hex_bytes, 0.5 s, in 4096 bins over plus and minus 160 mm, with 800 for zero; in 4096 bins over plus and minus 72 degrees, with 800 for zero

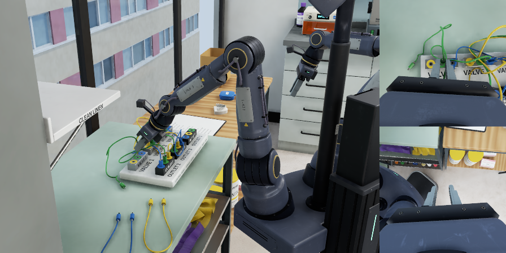R 404 576 1654, -37 93 6, 17 0 99, 30. L -180 685 1395, -54 80 27, 45 1 89, 12. Base. Camera 788, 0 40 92, 100 1 0

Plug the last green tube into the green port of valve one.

800800800800800800B96800800800800800800FF6800800800
